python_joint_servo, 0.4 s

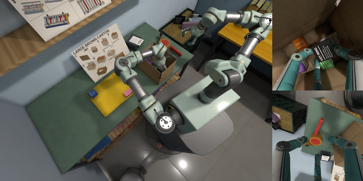R joints 141 67 -124 123 -112 95 114, 441 -344 1050, 35 0 -94, 0 100 0, 65, tips 0 -40 147, 35 20 147, -35 20 146. L joints 101 7 -101 102 -107 81 -99, 427 -87 904, 3 -17 -99, -98 -17 0, 44, tips 0 51 147, 17 -10 151, -15 -11 150. Torso joints 306. Base. Camera 9 359 1782, 36 -18 -91, -54 -84 -5
right.servo_j([2.462, 1.161, -2.157, 2.152, -1.947, 1.653, 1.992])
right.gripper.move(0.065)
right.move_thumb(0.000, -0.040, 0.147)
right.move_index(0.035, 0.020, 0.147)
right.move_middle(-0.035, 0.020, 0.146)
left.servo_j([1.755, 0.115, -1.770, 1.774, -1.873, 1.413, -1.731])
left.gripper.move(0.044)
left.move_thumb(0.000, 0.051, 0.147)
left.move_index(0.017, -0.010, 0.151)
left.move_middle(-0.015, -0.011, 0.150)
torso.move(0.306)
base.move(0.000, 0.000, 0.000)

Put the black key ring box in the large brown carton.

right.servo_j([2.462, 1.162, -2.157, 2.153, -1.947, 1.653, 1.992])
right.move_thumb(0.000, -0.041, 0.147)
right.move_index(0.035, 0.021, 0.147)
left.servo_j([1.706, 0.110, -1.803, 1.778, -1.921, 1.374, -1.698])
left.gripper.move(0.029)
left.move_thumb(0.000, 0.041, 0.147)
left.move_index(0.015, -0.005, 0.149)
left.move_middle(-0.015, -0.007, 0.149)
